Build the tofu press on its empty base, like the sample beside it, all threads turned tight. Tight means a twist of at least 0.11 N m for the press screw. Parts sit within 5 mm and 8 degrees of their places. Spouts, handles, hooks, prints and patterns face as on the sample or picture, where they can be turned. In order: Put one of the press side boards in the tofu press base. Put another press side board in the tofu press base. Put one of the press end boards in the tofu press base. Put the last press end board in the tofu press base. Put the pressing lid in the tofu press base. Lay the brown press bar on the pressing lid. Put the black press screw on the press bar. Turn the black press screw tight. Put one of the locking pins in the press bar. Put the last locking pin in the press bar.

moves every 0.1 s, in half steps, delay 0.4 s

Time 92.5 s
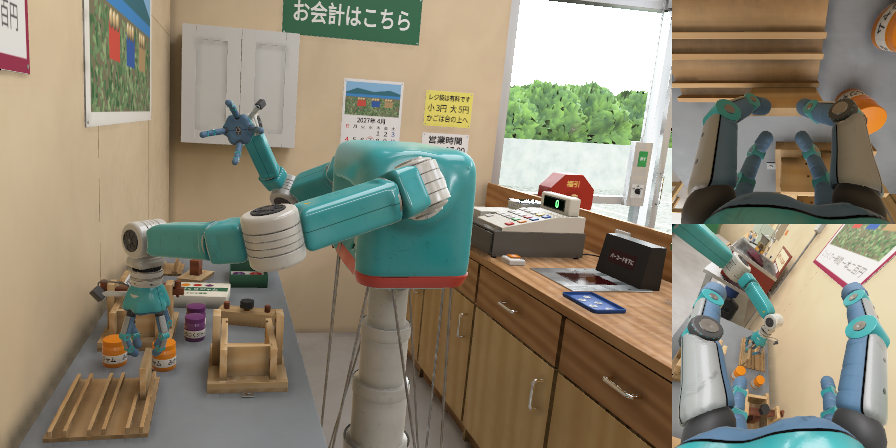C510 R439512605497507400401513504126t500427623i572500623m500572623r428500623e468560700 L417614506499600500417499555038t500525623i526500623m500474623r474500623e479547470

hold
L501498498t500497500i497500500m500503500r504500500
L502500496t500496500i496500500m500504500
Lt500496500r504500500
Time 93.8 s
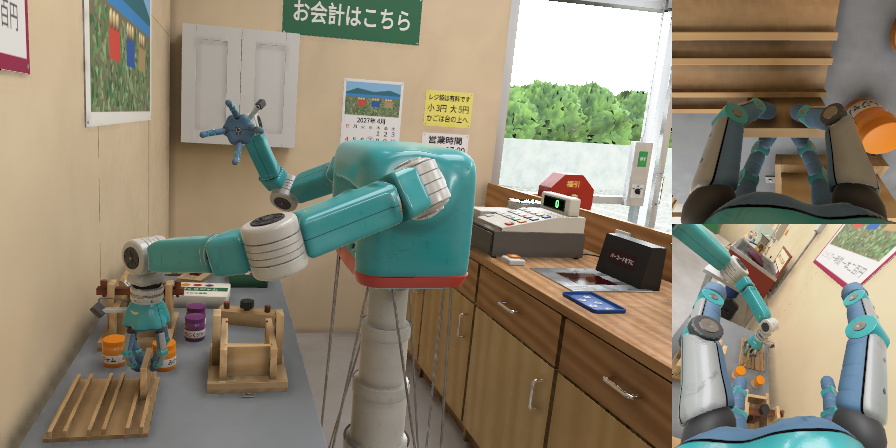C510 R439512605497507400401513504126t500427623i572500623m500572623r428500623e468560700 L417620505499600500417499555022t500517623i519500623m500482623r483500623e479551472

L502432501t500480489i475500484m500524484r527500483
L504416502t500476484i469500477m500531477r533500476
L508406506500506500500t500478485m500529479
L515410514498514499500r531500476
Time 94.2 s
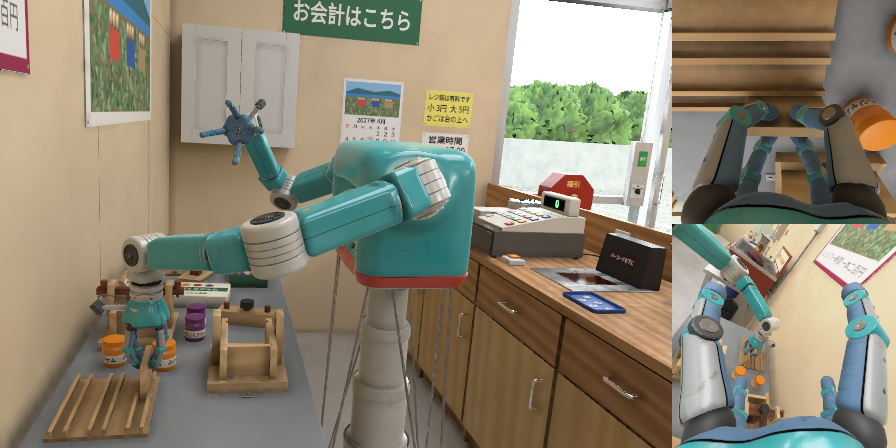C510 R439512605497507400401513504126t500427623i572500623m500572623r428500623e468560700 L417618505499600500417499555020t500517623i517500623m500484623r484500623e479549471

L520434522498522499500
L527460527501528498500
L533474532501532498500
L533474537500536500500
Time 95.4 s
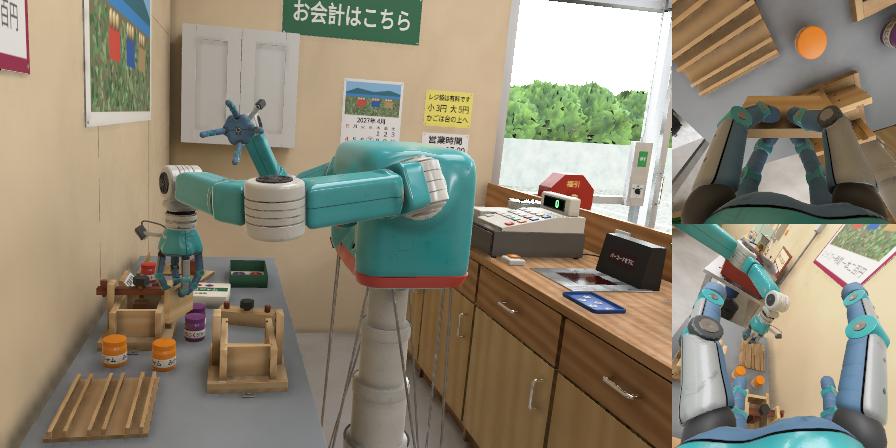C510 R439512605497507400401513504126t500427623i572500623m500572623r428500623e468560700 L430587519499600500453500588014t500513622i514500622m500486622r486500623e479534466

L535498538500538500500
L535498538500538500500
L535498538500536500500
L536496536500536500500
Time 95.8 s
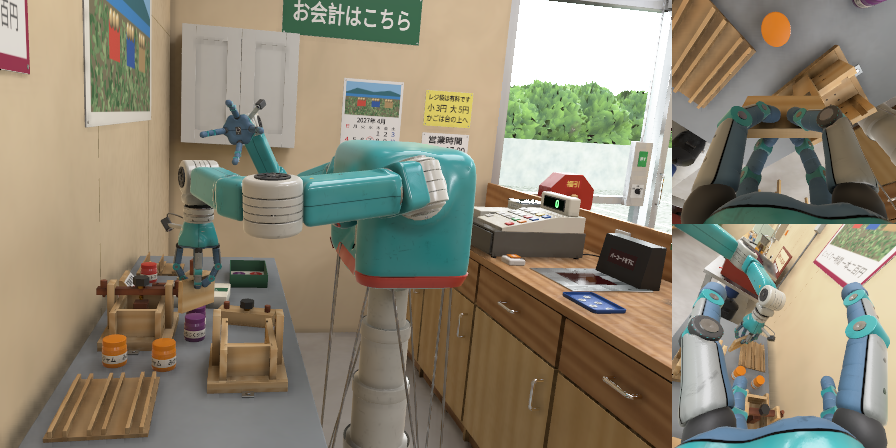C510 R439512605497507400401513504126t500427623i572500623m500572623r428500623e468560700 L436585527500600500477500597014t500513622i514500622m500486622r486500623e478533468

L534496535500536500500
L533496537501536498500
L535498538501536498500
L535498538500536500500
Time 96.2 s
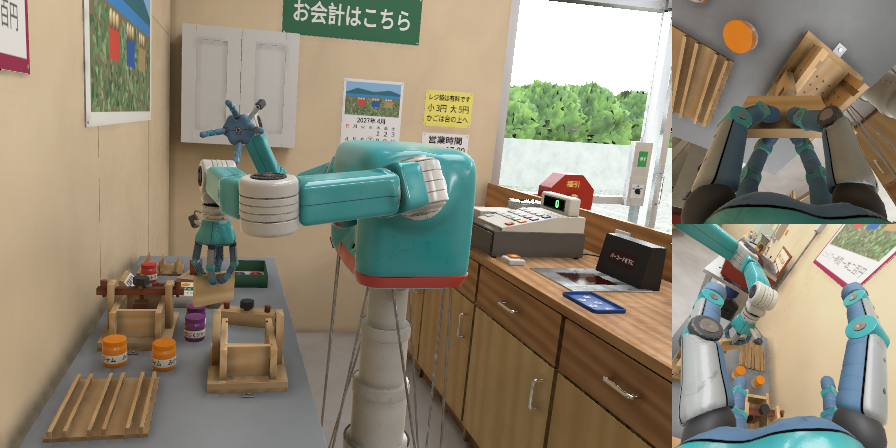C510 R439512605497507400401513504126t500427623i572500623m500572623r428500623e468560700 L444585535500600500506500600014t500513622i514500622m500486622r486500623e476534471

L532502534500534500500
L529508531500530500500
L525528526500524500500
L520548519500518500500
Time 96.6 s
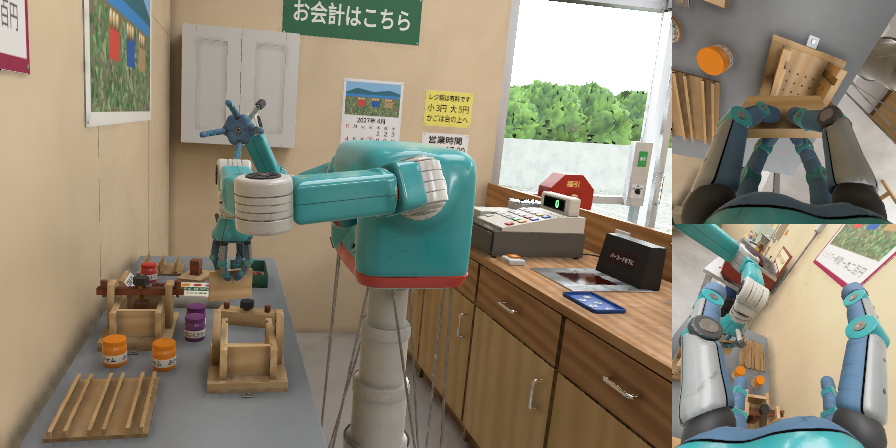C510 R439512605497507400401513504126t500427623i572500623m500572623r428500623e468560700 L451585543500600500533500595014t500513622i514500622m500486622r486500623e474534475

L512552511500512500500
L505540503
L502522501
hold
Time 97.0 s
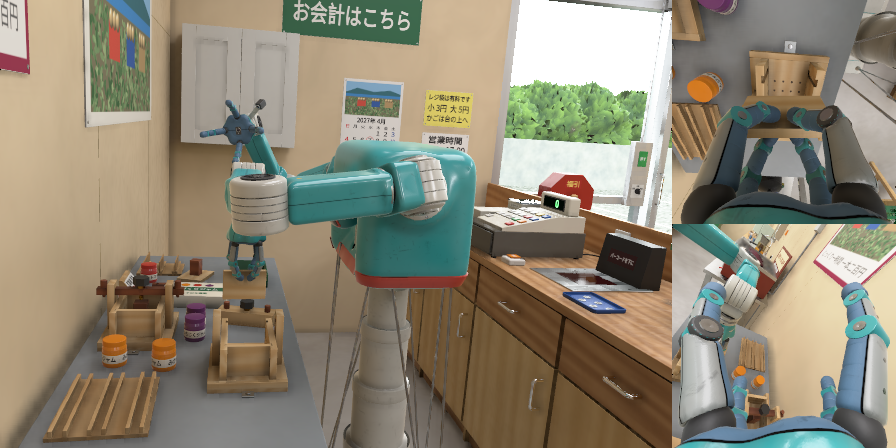C510 R439512605497507400401513504126t500427623i572500623m500572623r428500623e468560700 L457588550500600500553500585014t500513622i514500622m500486622r486500623e472536479

hold
hold
L502508501497500501500
L502518501496502500500
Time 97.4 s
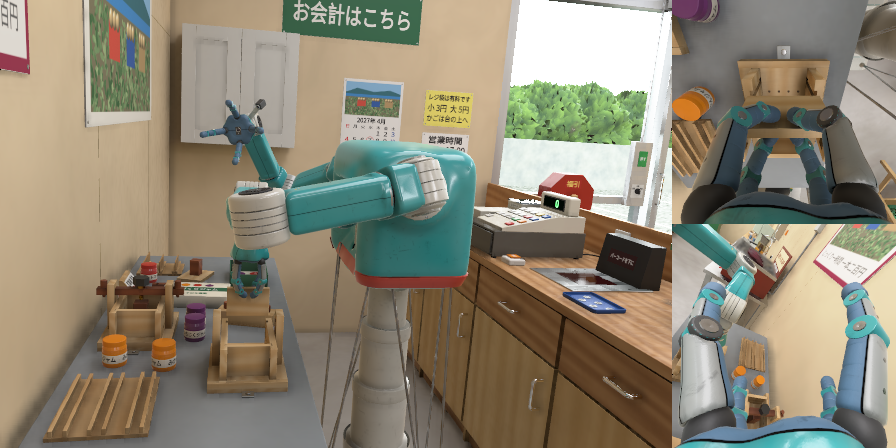C510 R439512605497507400401513504126t500427623i572500623m500572623r428500623e468560700 L458597551500600500558500582014t500513622i514500622m500486622r486500623e472541480

L502516501
L502510501
L503512499
L503514499
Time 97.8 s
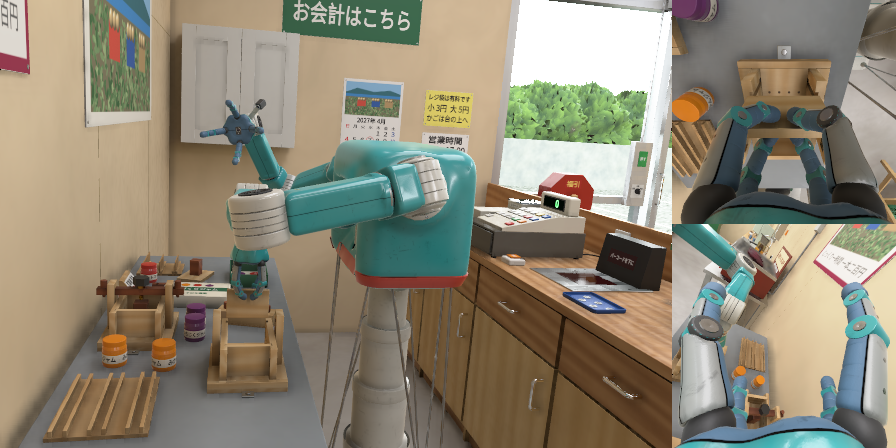C510 R439512605497507400401513504126t500427623i572500623m500572623r428500623e468560700 L458599552500600499558501582014t500513622i514500622m500486622r486500623e472542481

hold
L502500501
hold
hold
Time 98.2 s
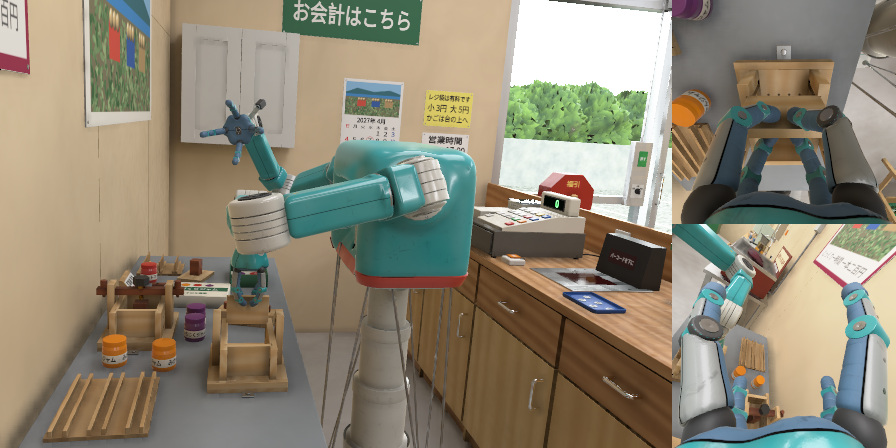C510 R439512605497507400401513504126t500427623i572500623m500572623r428500623e468560700 L458602551500600498558501581014t500513622i514500622m500486622r486500622e472543482

L503516499
L503536499
L503548499502500501500
L503550499
L502542501
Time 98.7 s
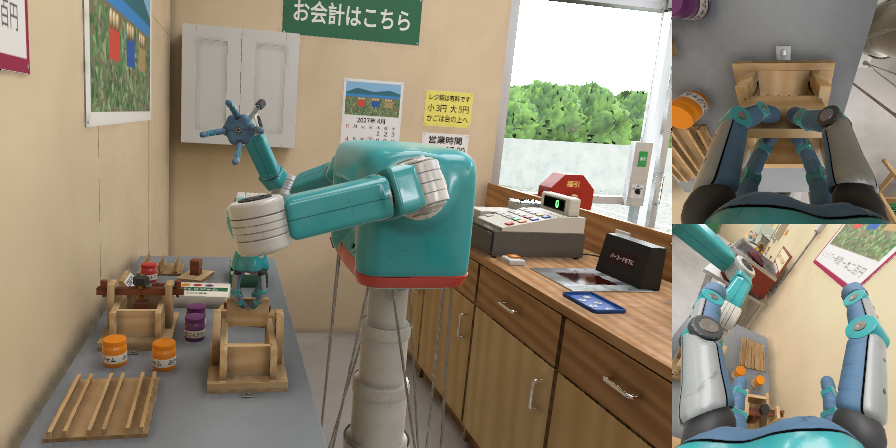C510 R439512605497507400401513504126t500427623i572500623m500572623r428500623e468560700 L458603552500600498558501581014t500513622i514500622m500486622r486500622e472544482

L502532501
L502516501
hold
hold
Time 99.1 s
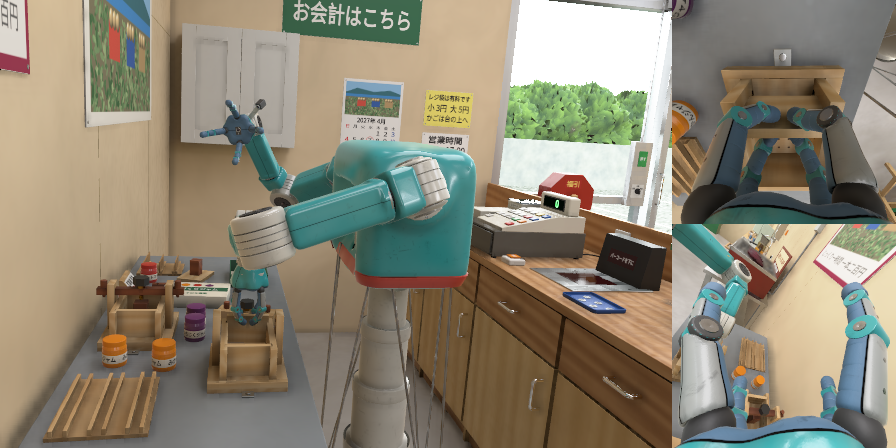C510 R439512605497507400401513504126t500427623i572500623m500572623r428500623e468560700 L459614551500600499558501581014t500513622i514500622m500486622r486500622e473550482

hold
Lt500489494i484501491m500516491r517501490
L503500499t500499500i499500500m500501500r501500500
L503498499t500501500i501500500m500499500r499500500
Lt500502500i503500500m500497500r498500500
L503496499t500503500i504500500m500497500r497500500
L502490501t500508500i508500500m500492500r491500500
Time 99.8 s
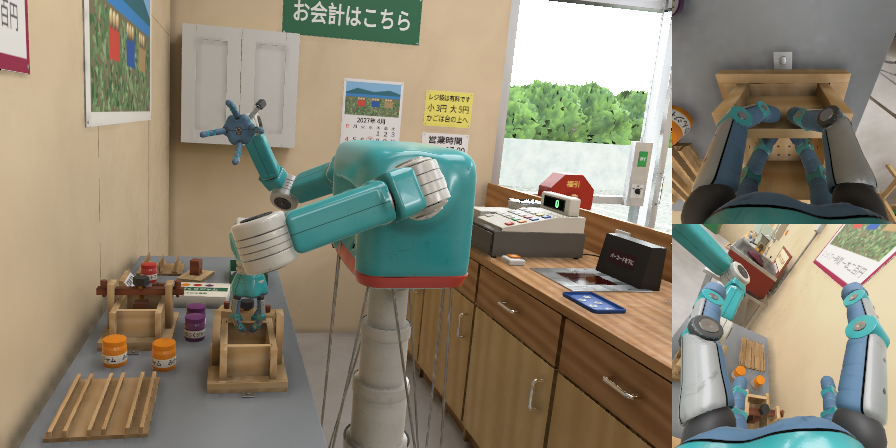C510 R439512605497507400401513504126t500427623i572500623m500572623r428500623e468560700 L459617552500600499558501581015t500514622i514500622m500486622r486500623e474552482

L500472500t500514499i514500500m500486500r485500499
L501454498t500511500i510500501m500490501r489500500
L501436494499498502500
L501424485498494504500t500501501
L499430462497488505500
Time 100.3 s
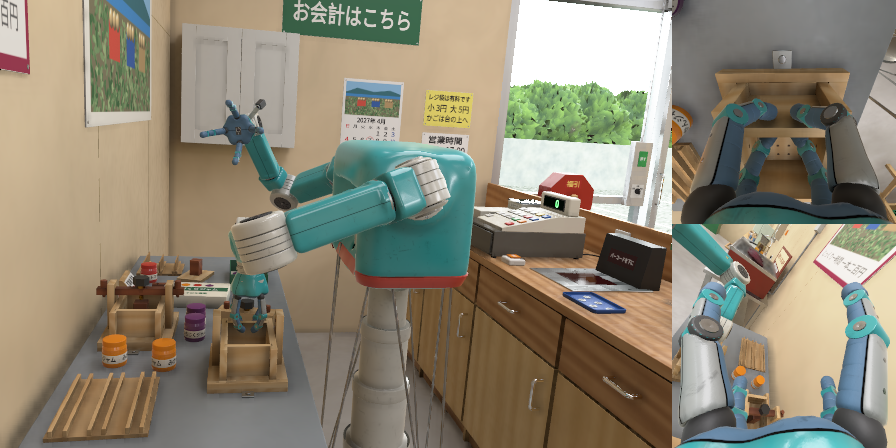C510 R439512605497507400401513504126t500427623i572500623m500572623r428500623e468560700 L459616551500600499558501581024t500519623i519500622m500481622r481500623e474552482

L498446436496482507500
L497458418496476512500
L498464407495472513500
L499468405495472513500
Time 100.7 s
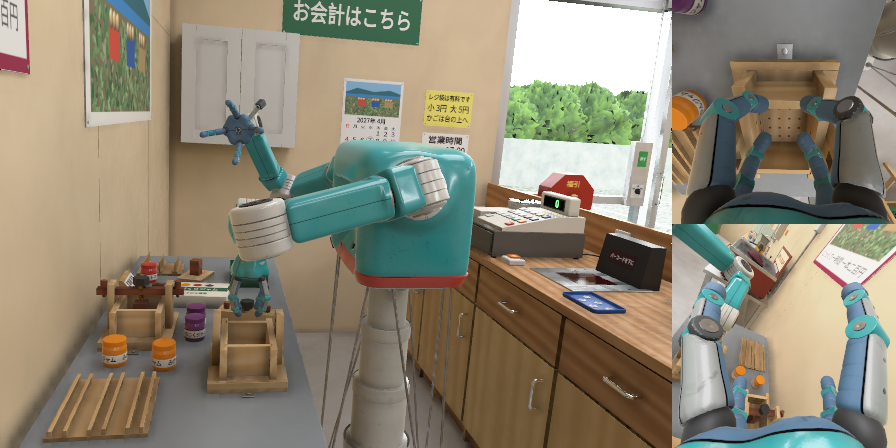C510 R439512605497507400401513504126t500427623i572500623m500572623r428500623e468560700 L459604550498600498557502582045t500530623i529500623m500471623r471500623e473544480

L498468402497472514500
L496468402497472514500
L497470404497472514500
L497468404499472515500
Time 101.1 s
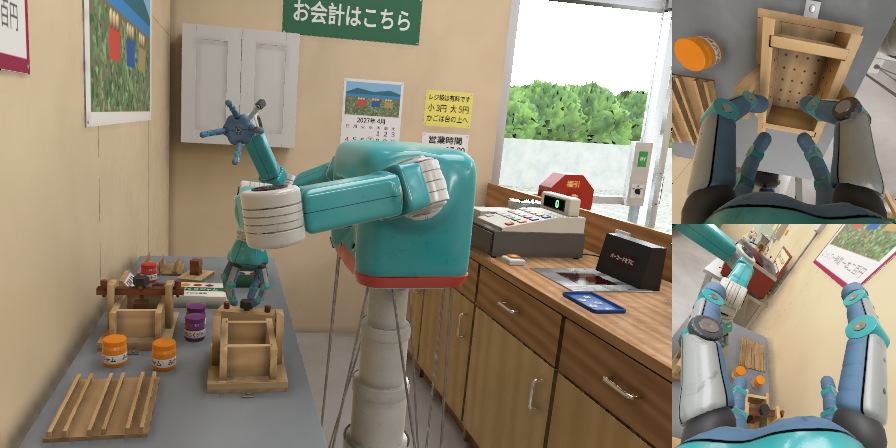C510 R439512605497507400401513504126t500427623i572500623m500572623r428500623e468560700 L458594533491599495542508591044t500529623i529500623m500471623r471500623e480537466

L497468404499472515500
L498468402501472516500
L497470404501472516500
L495470403501472516500
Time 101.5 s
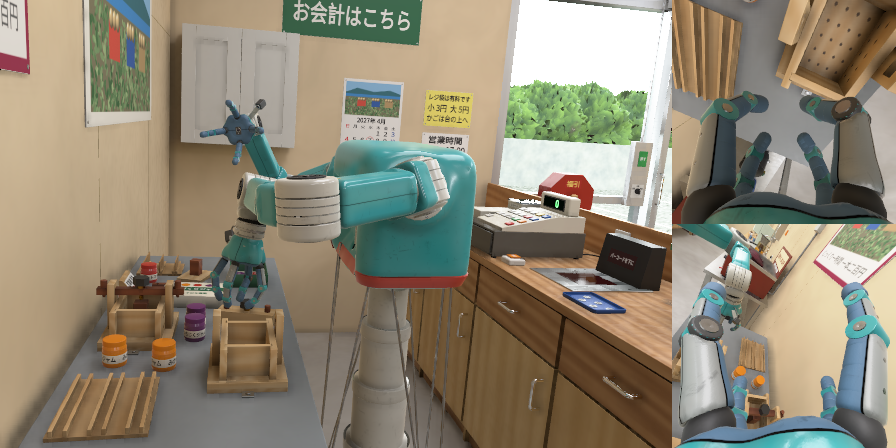C510 R439512605497507400401513504126t500427623i572500623m500572623r428500623e468560700 L456588512482598490520514597044t500529623i529500623m500471623r471500623e495530450

L494468405503474517500
L497470413504476515500
L498476423502478514500
L498480441501484512500
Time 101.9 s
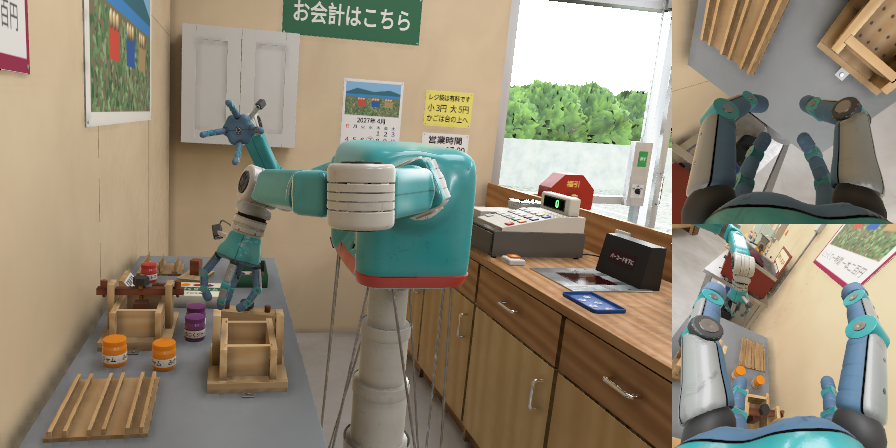C510 R439512605497507400401513504126t500427623i572500623m500572623r428500623e468560700 L455581490473595486498514599044t500529623i529500623m500471623r471500623e513523440

L499484457501488507500
L500492478501494503500
hold
hold
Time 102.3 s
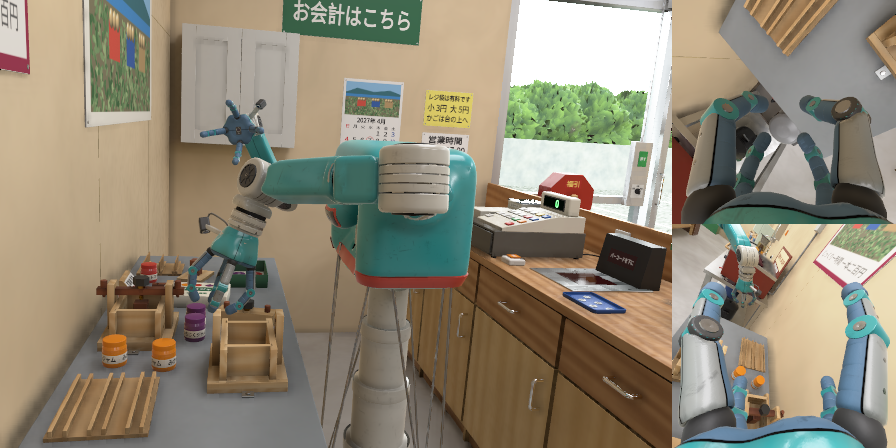C510 R439512605497507400401513504126t500427623i572500623m500572623r428500623e468560700 L454576471465592482478511597044t500529623i529500623m500471623r471500623e529516436

hold
R501500503506500501500t500508500i492500500m500492500r508500500
R498502508513502502500t500512500i488500500m500488500r512500500
R496506512519504503500t500511500i489500500m500489500r511500500
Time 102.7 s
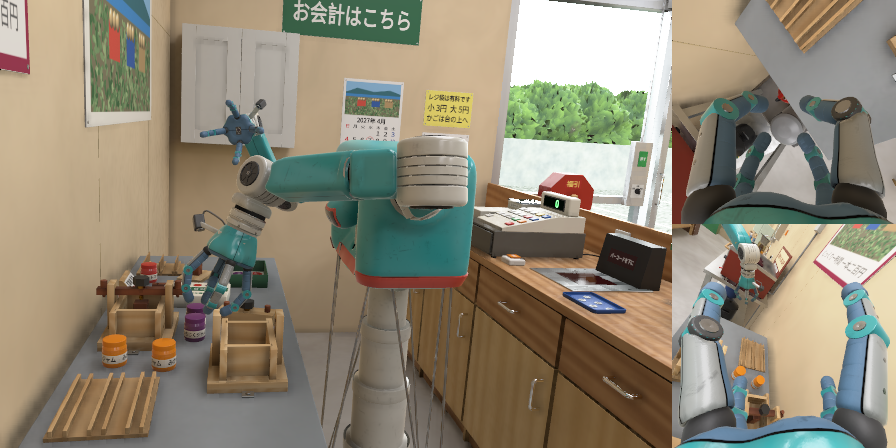C510 R439512605497507400401513504126t500427623i572500623m500572623r428500623e468560700 L454574465463591480472509596044t500529623i529500623m500471623r471500623e533514436

R495510513523504503500t500508499i490500499m500490499r510500499
R494512517530504504500t500506500i490500500m500490500r510500500
R495514520534504504500t500505500i489500500m500489500r511500500
R494516521538506506500t500506500i488500500m500488500r512500500
